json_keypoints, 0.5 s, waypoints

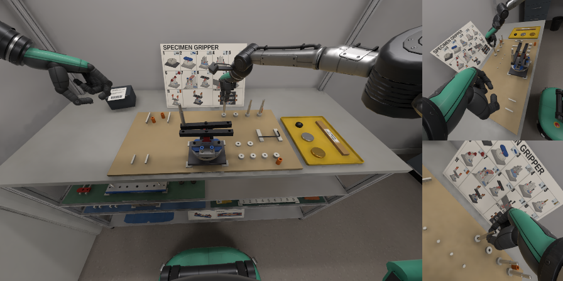R 705 -98 116, 0 -1 -100, 97 25 0, 0, tips 15 37 124, 16 56 126, 7 45 63, -10 41 56, -22 41 51. L 480 272 248, -25 -24 -94, -70 71 0, 4, tips 18 -33 106, 18 -61 108, 6 -43 74, -10 -40 66, -22 -39 60. Base. Head -3 40. Camera 146 -4 458, 67 -4 -74, -5 -100 1
{"right": {"points": [704.9, -97.0, 235.8, 695.1, -100.5, 115.9, 714.5, -95.4, 115.8], "thumb": [15.0, 37.4, 123.9], "index": [16.5, 56.1, 125.5], "middle": [6.8, 44.9, 63.4], "ring": [-10.3, 41.4, 56.3], "little": [-21.8, 41.5, 51.5]}, "left": {"points": [509.8, 300.3, 360.4, 471.9, 280.6, 247.6, 488.9, 263.2, 247.5], "thumb": [17.9, -32.9, 106.3], "index": [17.9, -61.2, 107.9], "middle": [6.4, -43.3, 74.4], "ring": [-10.2, -40.4, 66.0], "little": [-21.6, -38.7, 59.9]}, "base": [0.0, 0.0, 0.000], "head": [-0.052, 0.696]}

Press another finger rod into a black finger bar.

{"right": {"points": [669.9, -74.1, 328.3, 661.4, -78.0, 208.2, 680.6, -72.3, 208.4], "thumb": [15.8, 48.3, 120.5], "index": [18.1, 45.1, 121.5], "middle": [6.8, 45.0, 63.3], "ring": [-10.2, 43.3, 55.5], "little": [-21.7, 41.5, 50.5]}, "left": {"points": [509.4, 300.3, 360.7, 471.4, 280.6, 247.9, 488.6, 263.1, 247.8], "thumb": [18.3, -32.8, 106.3], "index": [17.7, -61.7, 107.7], "middle": [6.4, -43.4, 74.6], "ring": [-10.2, -40.4, 65.6], "little": [-21.4, -38.6, 59.9]}}
